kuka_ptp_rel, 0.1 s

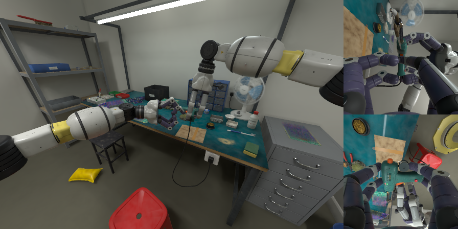R joints 121 31 -102 76 -62 91 65, 805 -237 213, 5 15 -99, -94 35 1, 80, tips 30 -70 234, 29 36 234, -29 85 234, -29 -76 234. L joints 91 23 -89 76 -8 37 -84, 829 -164 200, 0 -100 -8, 0 -8 100, 0, tips 0 0 234, 29 -18 173, -29 -18 173, -29 18 174. Torso joints 375. Camera 179 -12 518, 89 -12 -45, -13 -99 0

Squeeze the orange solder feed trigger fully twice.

R: PTP_REL {A1 0.03, A2 0.06, A3 0.01, A4 0.12, A5 -0.01, A6 -0.02, A7 0.06}
R: GRIP(65.4)
L: PTP_REL {A1 0.02, A2 -0.09, A3 0.00, A4 0.34, A5 -0.08, A6 -0.42, A7 0.09}
L: SET_thumb({thumb_x 1.0, thumb_y -0.5, thumb_z -0.3})
